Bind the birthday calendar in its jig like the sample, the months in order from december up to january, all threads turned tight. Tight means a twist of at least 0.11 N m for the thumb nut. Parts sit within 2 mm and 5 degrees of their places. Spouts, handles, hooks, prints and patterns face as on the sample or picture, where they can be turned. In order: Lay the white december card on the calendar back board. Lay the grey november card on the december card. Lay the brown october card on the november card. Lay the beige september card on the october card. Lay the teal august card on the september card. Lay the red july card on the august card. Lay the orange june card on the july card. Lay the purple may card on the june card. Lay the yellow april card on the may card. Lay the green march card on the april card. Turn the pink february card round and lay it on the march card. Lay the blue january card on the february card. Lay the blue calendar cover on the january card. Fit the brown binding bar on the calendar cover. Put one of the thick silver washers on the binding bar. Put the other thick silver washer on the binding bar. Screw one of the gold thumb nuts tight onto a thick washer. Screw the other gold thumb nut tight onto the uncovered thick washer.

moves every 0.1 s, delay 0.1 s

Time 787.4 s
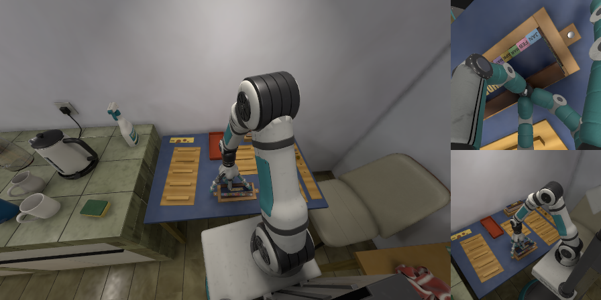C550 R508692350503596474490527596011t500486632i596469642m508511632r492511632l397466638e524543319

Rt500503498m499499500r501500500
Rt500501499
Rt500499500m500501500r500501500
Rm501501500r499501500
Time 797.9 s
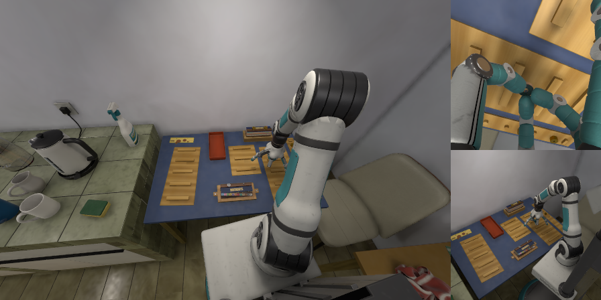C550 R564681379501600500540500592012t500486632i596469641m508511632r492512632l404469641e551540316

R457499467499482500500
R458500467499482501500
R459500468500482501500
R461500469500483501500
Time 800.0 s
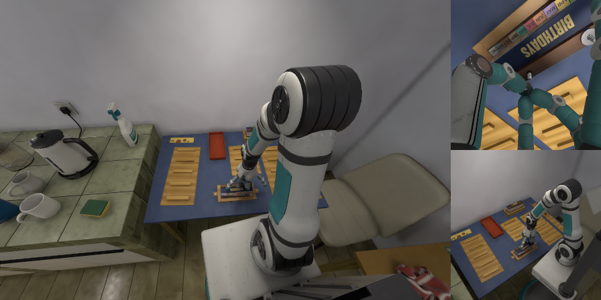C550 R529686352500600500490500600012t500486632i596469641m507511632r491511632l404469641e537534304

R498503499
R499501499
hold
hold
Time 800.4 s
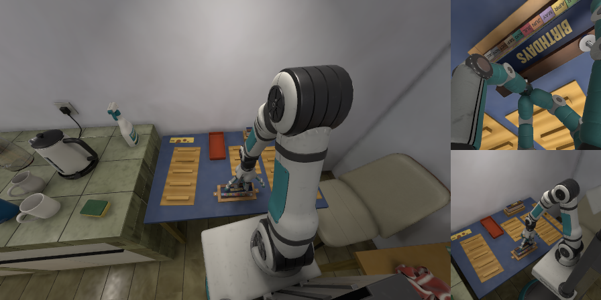C550 R528688352500600500490500600012t500486632i596469641m507511632r491511632l404469641e536535306

R501502499
R501504499
R501506499
R501507500
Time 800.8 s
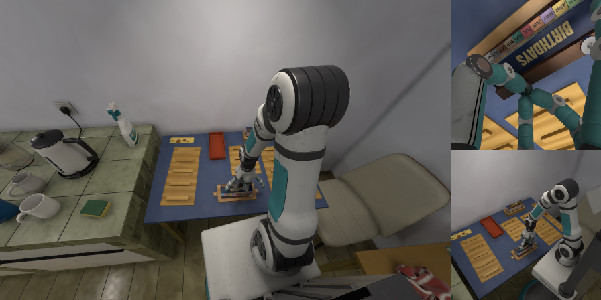C550 R528689352500600500490500600012t500486632i596469641m507511632r491511632l404469641e536535307

R501507500
R501506499
R501503499m499498498r502498498
hold
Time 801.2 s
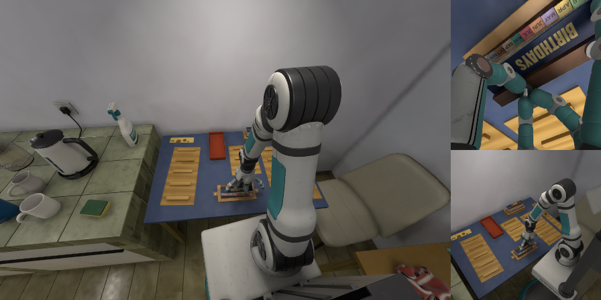C550 R528692352500600500490500600012t500486632i596469641m507511632r491511632l404469641e535537310

hold
Rt500501499m499499499r501499499
Rt500499500m499500500r499500500
Rm500501500
Rt500499500m501501500r499501500
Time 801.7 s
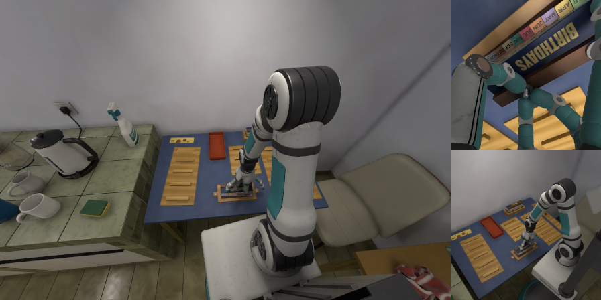C550 R528692352500600500490500600012t500486632i596469641m507511632r492511632l404469641e535537310

Rt500498500i501500499m502502500r499502500l499500499
Rt500495500i509497494m504504500r497505500l491497494
Rt500492500i513496491m505507500r495507500l489496493
Rt500493501i512496491m505506501l490497493
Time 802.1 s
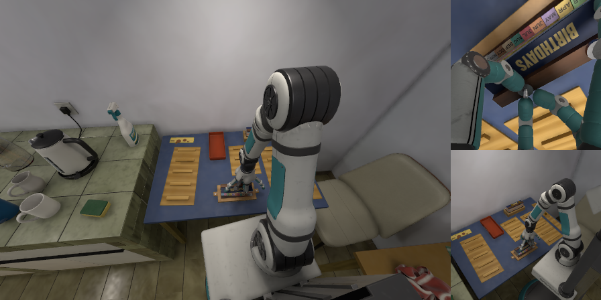C550 R528692352500600500490500600023t500480632i603466637m511515632r488516632l397467637e535537311

Ri508497494r497504501l492497494
Rt500498500i505498496l494498495
Rm501501500
Ri501500499l498499498
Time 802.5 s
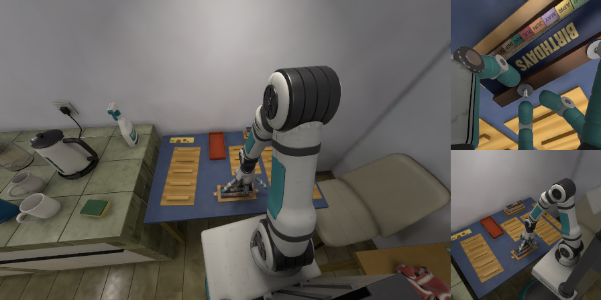C550 R528692352500600500490500600032t500476633i612463630m514519633r486519633l389464631e535537311

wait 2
Ri502499498l499500499
Ri503499497
hold
Ri501500499
R501493499500495501500i501500499
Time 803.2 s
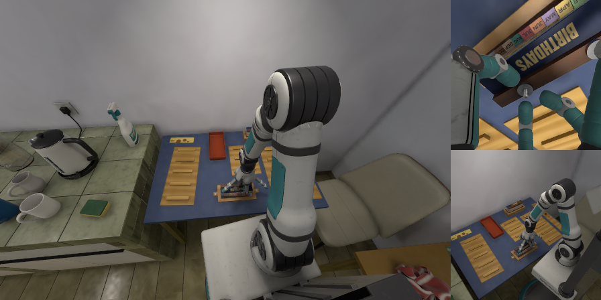C550 R528692352500600500490500600032t500476632i612464630m514520633r486519633l387463629e535537311

R501483499500488501500
R501478499500483500500i502499498
R501478499500481500500
R500483500500474500500
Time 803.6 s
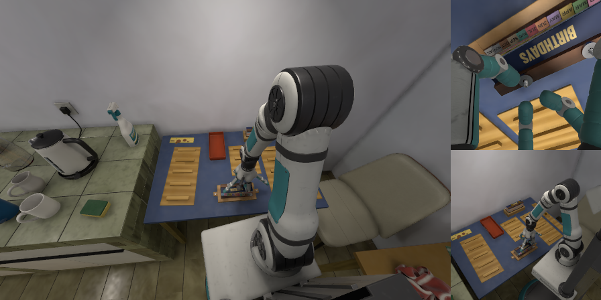C550 R528687352500600500475500597032t500476632i611464631m514520633r486519633l387463629e536534305

R501491500500461500500i501500499
R501497500500452500500
R501498500501449500500
R501498499501448500500
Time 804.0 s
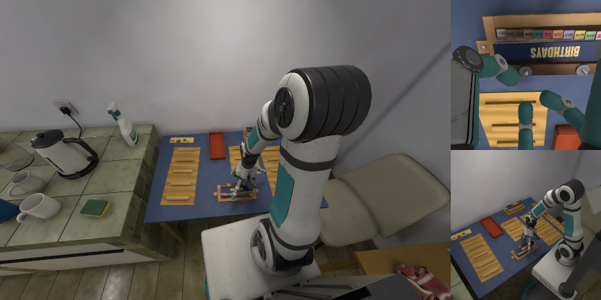C550 R528682352500600500429500570032t500476632i612464630m514520633r486519633l387463629e537532300

R501498499500447500500
R500499500500448500500i502499498
R500499500500448500500
R501498499500460500500
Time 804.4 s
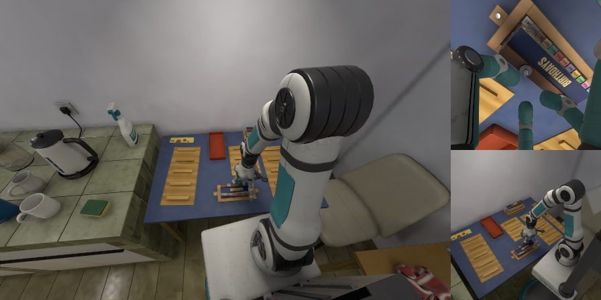C550 R528682352499600500401499489032t500476632i612464630m514520633r486519633l387463629e537532300

R501498499501481500500
R501499499501495500500
hold
R501500500
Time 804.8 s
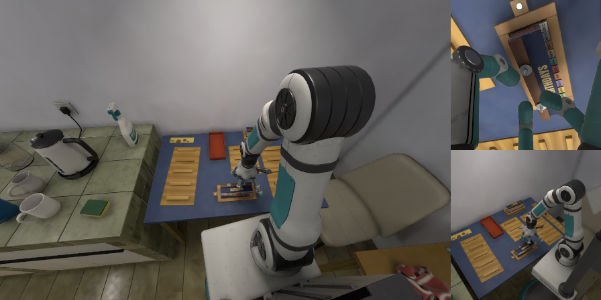C550 R528681352500600500407500462032t500476632i613463629m514520633r486519633l387463629e537532299

Rt500497503i498501501m502502502r499503502l501500501
Rt500483511i492503506m510513511r490514511l507502506
Rt500463516i483506512m524533517r476533516l517505512
Rt500449512i479507513m530541512r470541512l523508515
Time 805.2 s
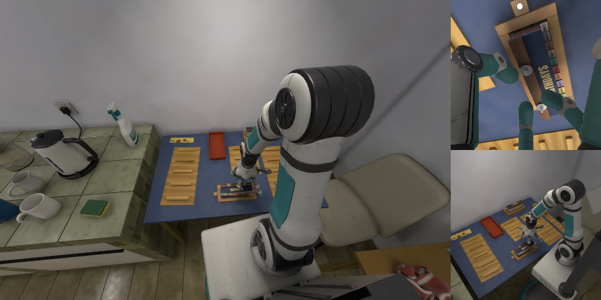C550 R528681352500600500407500463042t500470637i608465633m517523637r483524637l389464631e537532299

Rt500454503i484505508m526536503r474536503l520507511
Rt500471497m517524497r483524497l512504506
hold
hold
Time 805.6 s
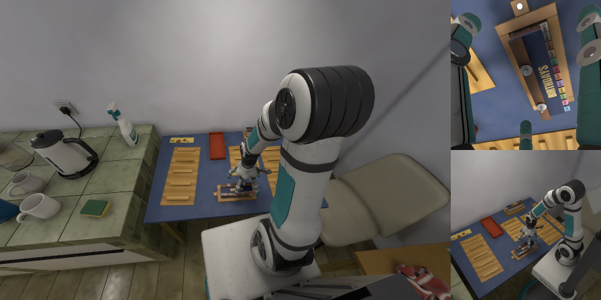C550 R528681352500600500407500463157t500412647i585472647m551570648r449570648l413472646e537532299

hold
R508499504500501500500t500508500i497501500m498498500r502497500l504501500
R517499509500503500500t500512500i493502500m496495500r504494500l507502500
R528500515500506500500t500512500i491503500m495492500r505492500l509503500
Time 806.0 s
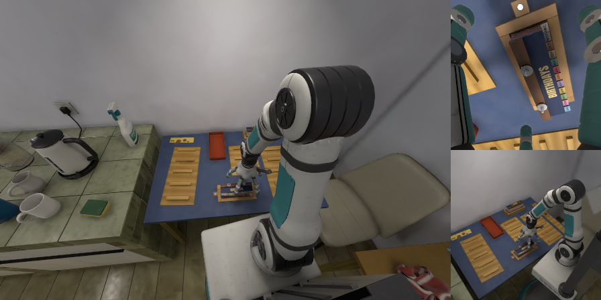C550 R529681353500600501407500463158t500412647i585473647m552572647r448572647l415473647e538532300

R537500520500507500500t500508500i490503500m494492500r506492500l509503500
R543500524500508500500t500506500i490503500m494492500r506492500l510503500
R545499525500509499500t500504500i490503500m494492500r506492500l510503500
R545499525500509499500t500504500i490503500m494492500r506491500l510503500
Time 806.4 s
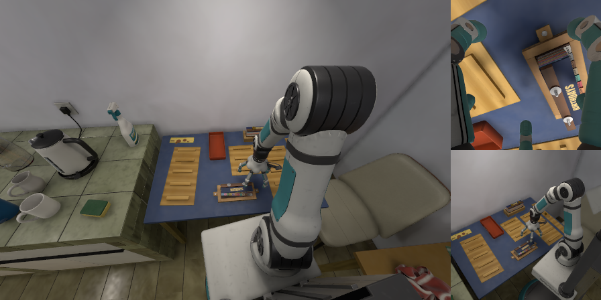C550 R546682363499600500403499475132t500427647i571477647m544560647r456560647l429477647e544535307

R545499525500509499500t500505500i490503500m494492500r506491500l510503500
R545500526500509499500t500506500i489504500m494492500r506491500l511504500
R545500526500509500500t500507500i489504500m494492500r506491500l511504500
R545499525500509500500t500508500i489504500m494492500r507491500l511504500
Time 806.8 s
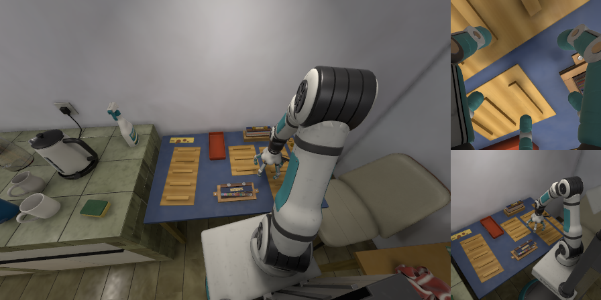C550 R565682374500600500401500488111t500433647i558481647m537551647r464549647l442481647e553539314

R545499525501509499500t500508500i490503500m494491500r507491500l511503500
R545499525501508499500t500508500i489503500m493491500r507491500l511503500
R544499525500508499500t500508500i489503500m493490500r507491500l511503500
R544499525500509499500t500509500i489504500m493490500r507491500l511504500
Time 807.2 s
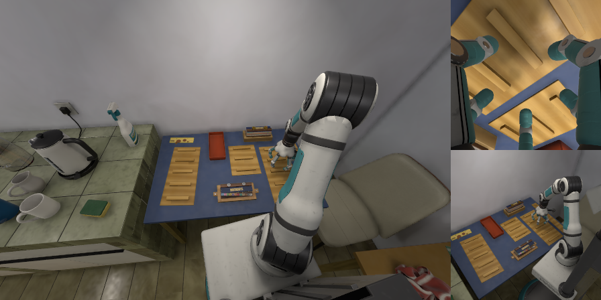C550 R582682385499600500400499499090t500442647i547485647m530542647r471540647l453485647e559544319

R545500525500509499500t500510500i489504500m493490500r507491500l511504500
R545501525501509499500t500511500i489504500m493491500r507490500l511504500
R544503525501509500500t500511499i489504499m493491499r507490499l511504499
R541509523500509500500t500511499i489503499m493491499l511504499
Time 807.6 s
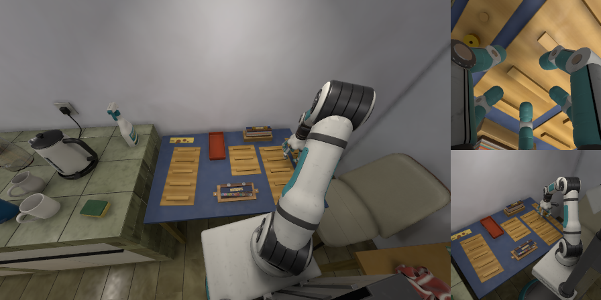C550 R604682398500600500401500515059t500456647i532490647m521529647r480527647l468490647e571556328

R537517521500508499500t500511500i494502500m496495500r504495500l505502500
R526522515501507499500t500511500i496501500m497495500r503496500l504501500
R515523508501505499500t500511500
R507518503501503499500t500502499i494502498m496494498r503495498l506502498
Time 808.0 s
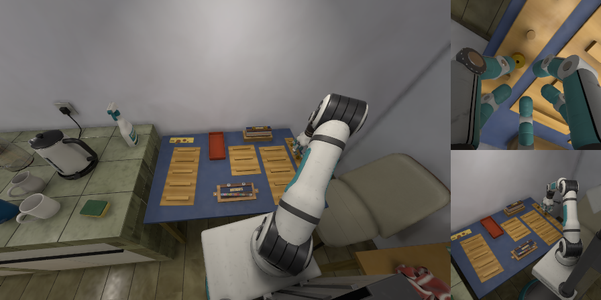C551 R617689405500600499403500525040t500469647i525492647m516522647r485521647l475492647e577566334

R502511500t500500501i499500500m499499500r500499500l501500500
R499505499500501500500t500502500
Rt500503499i498501499m498498499r502498499l502501499
Rt500501500i501500500m501501500r500501500l499500500
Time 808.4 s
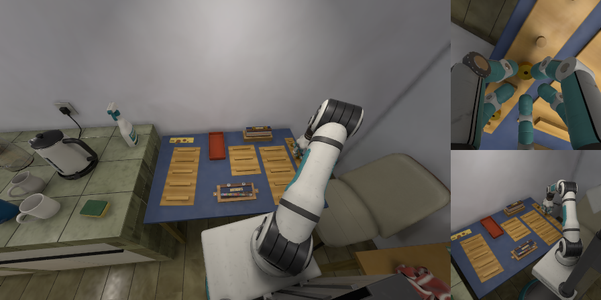C550 R619695406500600499404500528033t500473647i522493646m514519647r486519646l478493646e579570336

Rt500501500m501501500
Rl498499501
hold
R499498499
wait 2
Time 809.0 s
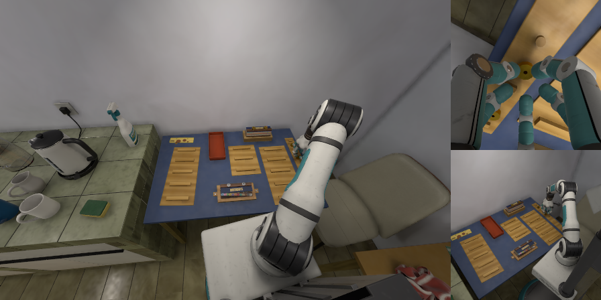C550 R619695407500600499404500528033t500475646i523493646m514520646r486519646l477492646e579570336

hold
R499505498501500500500t500499500i502499500m501501500r499502500l498500500
R499512498
R499515498m501501500
R500515499
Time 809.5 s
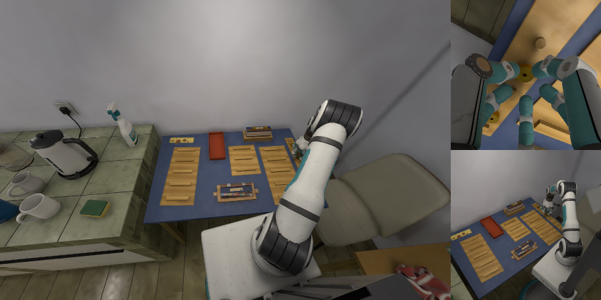C550 R618698406500600500404500528034t500475646i524492646m515520646r485521646l476492646e579571337

R500510500
R499506499
hold
hold
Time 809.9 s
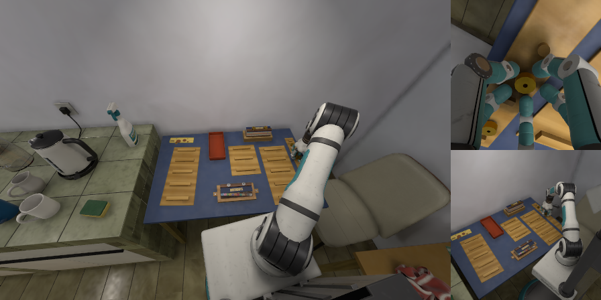C550 R618703406500600500404500528036t500474646i525492646m515521647r485521646l475492646e580574338

hold
Rt500503500i498501500m498497500r501498500l503501500
Rt500504500i496501500m497496500r502496500l505501500
Rt500504500m497496500
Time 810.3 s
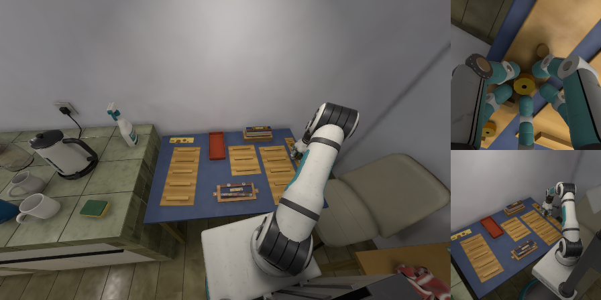C550 R618703406500600500404500528033t500476646i524492646m514520647r486520646l476493647e580574338

Rt500504500i496501500m497496500r503496500l505501500
Rt500504500i496501500m497496500r503496500l505502500
Rt500504500i496502500m497496500r503496500l505502500
Ri496502500r503496500l505502500
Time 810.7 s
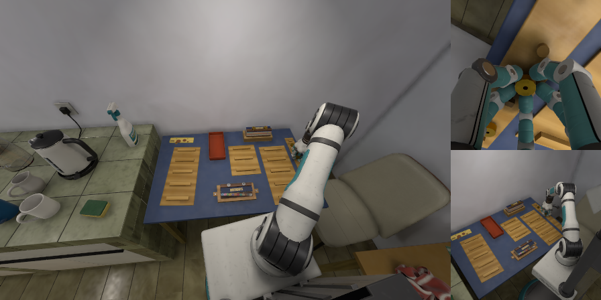C550 R618703406500600500404500528023t500480647i519493646m511515647r488516647l482494647e580574338

Rt500499500i496502500m500500499r500499500l500500499
Rt500501499i499500499m498497498r501498499l503501498
Rt500505498i496501498m495494497r503495497l507502497
Rr504495497
hold
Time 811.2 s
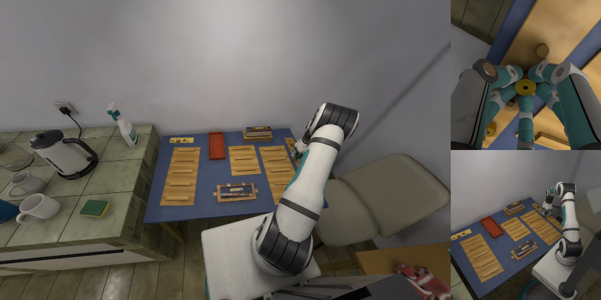C550 R618703406500600500404500528021t500481647i517494646m511515647r489514647l483494647e580574338

Rm496495497
hold
hold
R500493499
R500485499
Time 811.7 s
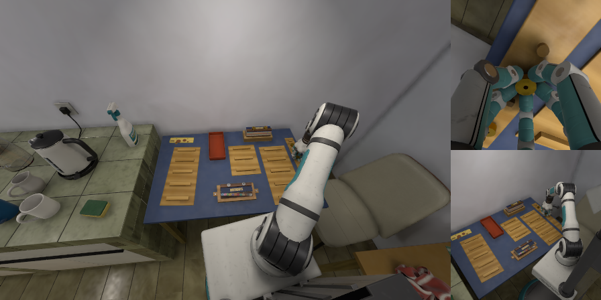C550 R618703406500600500404500528020t500481647i517494646m511515647r490515647l483494647e580574338

R499471499500498500500
R497460497500495500500
R490455494500492500500
R481459488500490500500
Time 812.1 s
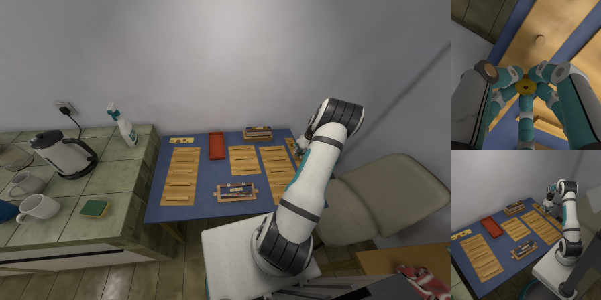C551 R618692406500600500403500525020t500481647i517494647m511515647r490515647l483494647e578567335

R469471481500488500500
R459483475500488500500
R454492473500488500500
R453497472500488500500
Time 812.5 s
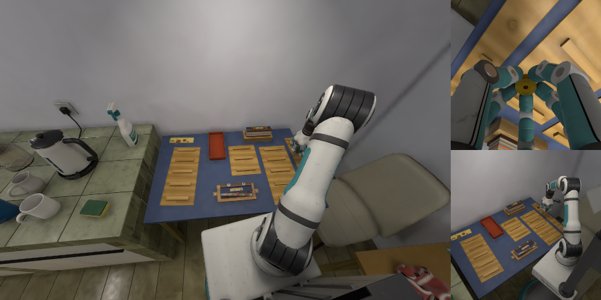C550 R606679399500600501400500508020t500481647i517494647m511515647r490515647l483494647e570553327

R453500472499488500500i496502498m497495497r502495498l506503497
R453500472499488500500
R453499472500487501500
R453499471500487501500
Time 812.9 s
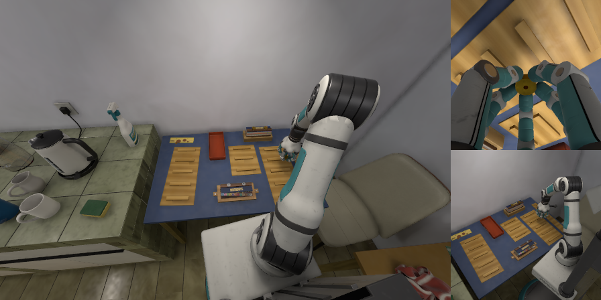C550 R583679385501600500401501488021t500481647i517494646m511515647r490515647l483495647e558542317

R453499471500488500500
R453499472500488500500
R454499472499488501500
R454500472499488501500
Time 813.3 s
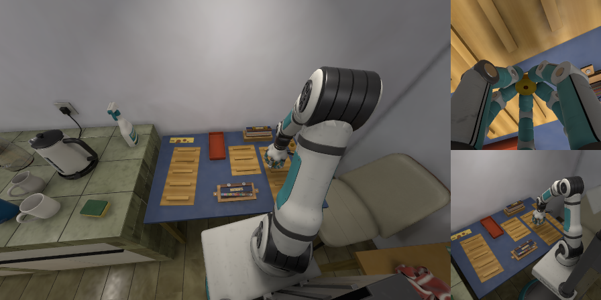C550 R565679374501600501404501471021t500481647i517494646m511515647r490515647l483495647e551537311

R454500472500488501500
R454499472500488501500
R455499472500488501500
R457500474500489500500
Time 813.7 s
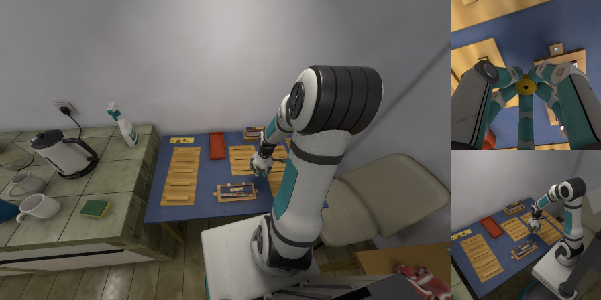C550 R545679362501600501411501454021t500481647i517494646m511515647r490515647l483495647e543533303

R464503478500491500500
R472506483499493501500
R484508490
R494508495
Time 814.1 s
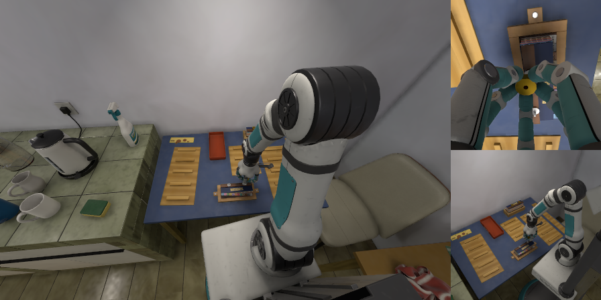C550 R529680353501600501418501442021t500481647i517494646m511515647r490515647l483495647e538532299

R499504499
hold
hold
hold
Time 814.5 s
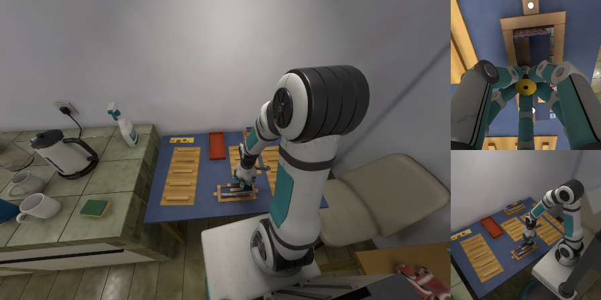C550 R527683351500600500419500442021t500481647i517494646m511515647r490515647l483495647e537532300

hold
R501500500
R502500500
R502500500
hold
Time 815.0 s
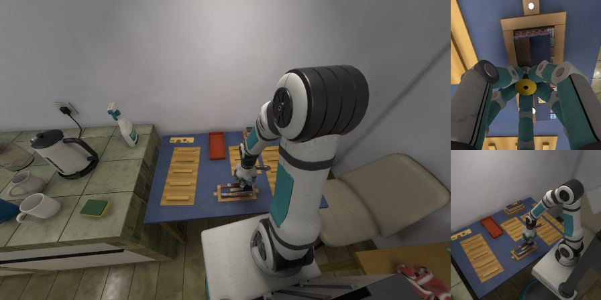C550 R527683352500600500419500442021t500481647i517494646m511515647r490515647l483495647e537533301

hold
R502502500
R502504500
hold
hold
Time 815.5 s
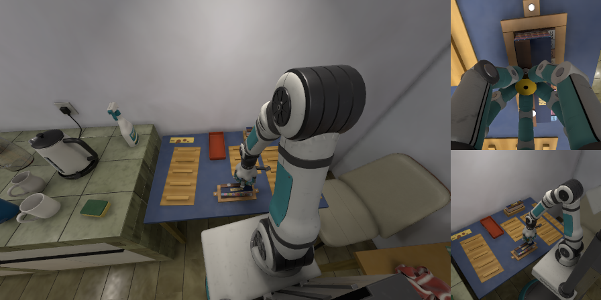C550 R528684352500600500419500442021t500481647i517494646m511515647r490515647l483495647e536533302

hold
R501501499
R500503499501500501500
R500504499
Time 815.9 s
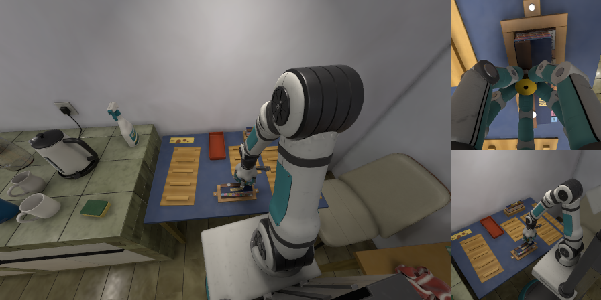C550 R528685352500600501419500442021t500481647i517494646m511515647r490515647l483495647e536533303

R501504499i495501497m496496498l506501497
R501504500
R501504500
hold
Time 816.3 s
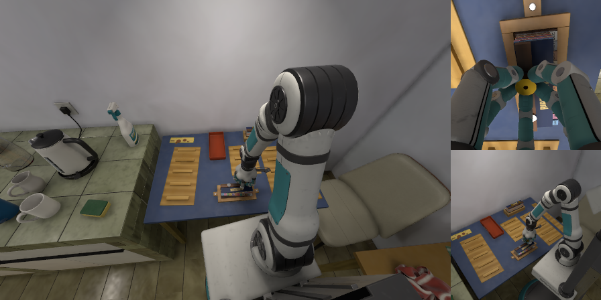C550 R528687352500600501419500442021t500481647i517494646m511515647r489514647l483494647e536534304

R501501499
hold
hold
R501501499500521500500t500505497i494502497m496494496r504494496l507503496
R501501499500543500500t500507496i492503496m495491495r505492495l510504495
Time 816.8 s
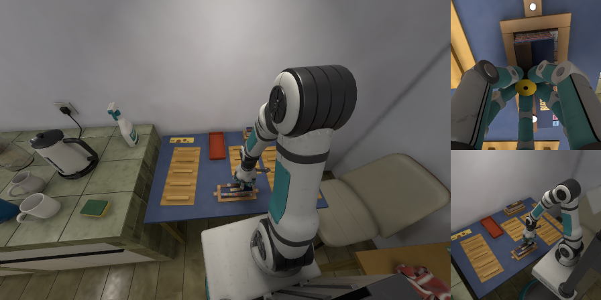C550 R528687352499600501417500445020t500481647i517494646m511515647r490514647l483494647e536534305

R501501499500552500500
R501501499499553501500m494492496
R501501499499553501500i492503496
R501501499500553500500
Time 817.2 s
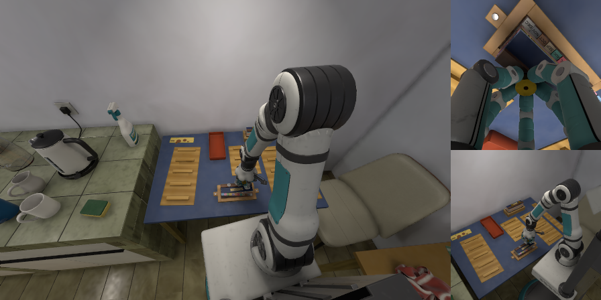C550 R528687352499600501404499527020t500482646i517494646m511514647r490515646l484495647e536534305

R501501499500553500500
R501501499500553501500
R501501499500554501500
R501501499499554500500
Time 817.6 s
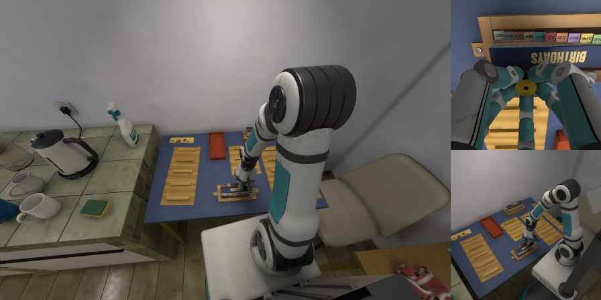C550 R528687352500600501452499588020t500482646i517494646m511514647r490515646l484495647e536534305

R500501499499553500500
R500501499500553501500
R501501499500553501500
R501501499500553501500i492504496r503491495l510502495
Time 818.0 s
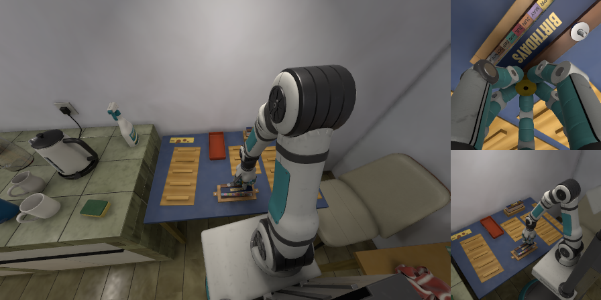C550 R528687352500600501528499596020t500482646i517494646m511514647r490514646l484495647e536534305

R501501499500553500500
R501501499500553500500
R500501499500553501500
R501501499500553501500
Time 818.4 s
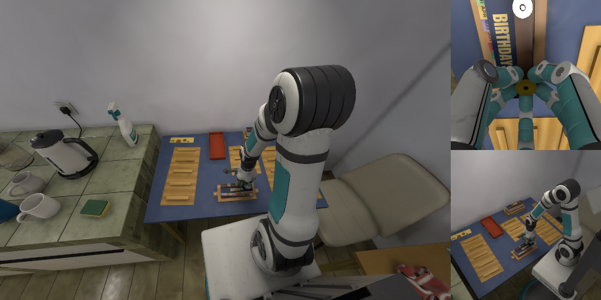C550 R528687352500600501588500548020t500482646i517495646m510514647r490514646l484494647e536534305

R501501499500553501500
R500501499500553500500
R501501499500554500500
R501501499500554501500
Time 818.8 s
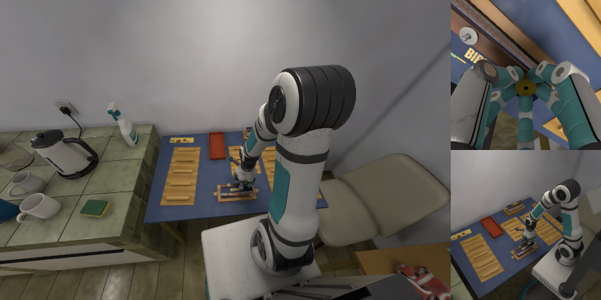C550 R528687352500600501596500472020t500482646i517495646m510514647r490514646l484494647e536534305

R501501499500553501500
R501501499499553501500
R501501499499552501500
R501501499500535500500
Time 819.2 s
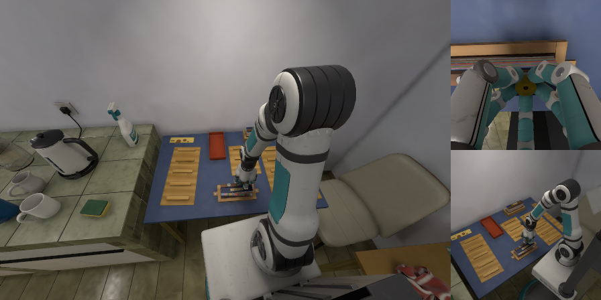C550 R528687352499600500556501417019t500482646i517494646m510514647r490514646l484494647e536534305

R501501499500514500500
hold
R501501499500501500500m494491495r504492496l510504495
hold
